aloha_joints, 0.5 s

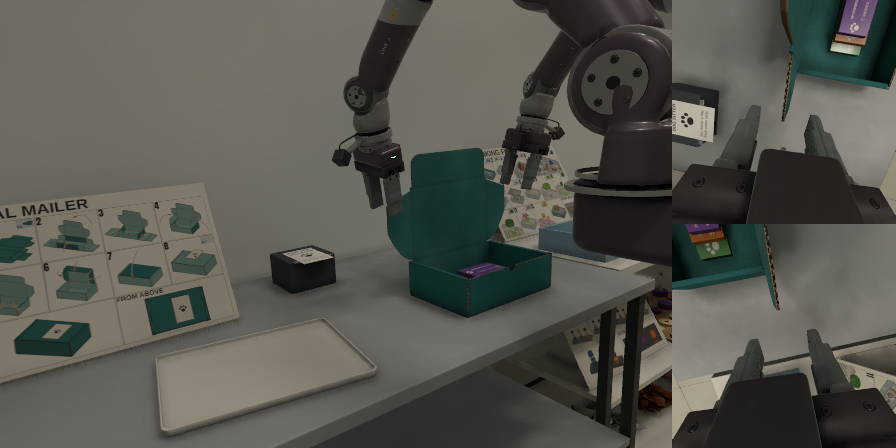R joints 9 33 16 86 20 40 -116, 531 -214 1004, 14 20 -97, 99 2 15, 50. L joints 6 32 16 90 24 38 -115, 522 183 1004, 14 -24 -96, -99 -2 -14, 50. Torso joints 759. Base. Camera -204 710 1153, 85 -48 -20, -50 -86 -7
[0.109, 0.553, 0.281, 1.575, 0.426, 0.656, -2.012, 0.54, 0.159, 0.577, 0.287, 1.505, 0.350, 0.693, -2.027, 0.53, 0.759, 0.000, 0.000, 0.000]

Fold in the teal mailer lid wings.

[0.077, 0.553, 0.288, 1.576, 0.463, 0.650, -2.008, 0.54, 0.055, 0.561, 0.312, 1.524, 0.449, 0.666, -2.012, 0.53, 0.759, 0.000, 0.000, 0.000]
